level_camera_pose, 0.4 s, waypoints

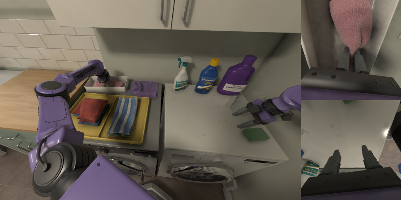R 443 460 303, -36 92 17, -11 14 -98, 56. L -345 538 710, 1 93 38, 8 -38 92, 14. Base. Head 32 46. Camera 572, 0 72 69, 100 0 0
R611615326464592517489514402056 L414635428501593538508462592014 B500500500 E500500

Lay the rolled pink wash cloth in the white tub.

L413635423499595533508468594012
